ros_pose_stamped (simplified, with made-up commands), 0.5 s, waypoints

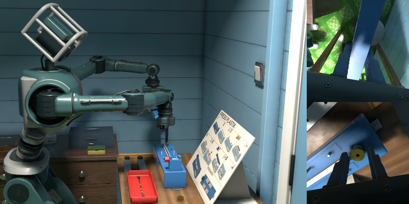R 527 45 901, 0 0 -100, 41 91 0, 33. L 519 406 972, 0 -1 -100, 100 -1 0, 25. Base. Camera 230 -1763 1477, 13 97 -21, 99 -13 2
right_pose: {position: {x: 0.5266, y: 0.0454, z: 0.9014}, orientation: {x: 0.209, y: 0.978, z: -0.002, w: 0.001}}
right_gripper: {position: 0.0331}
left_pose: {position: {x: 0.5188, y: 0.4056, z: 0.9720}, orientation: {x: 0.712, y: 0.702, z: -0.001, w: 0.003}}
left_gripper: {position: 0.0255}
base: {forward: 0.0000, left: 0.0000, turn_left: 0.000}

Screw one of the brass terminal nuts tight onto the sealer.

right_pose: {position: {x: 0.5262, y: 0.0453, z: 0.9013}, orientation: {x: -0.167, y: 0.986, z: -0.001, w: 0.002}}
right_gripper: {position: 0.0001}
left_pose: {position: {x: 0.5194, y: 0.4053, z: 0.9732}, orientation: {x: 0.712, y: 0.702, z: -0.001, w: 0.003}}
left_gripper: {position: 0.0001}
base: {forward: -0.0005, left: 0.0000, turn_left: 0.000}
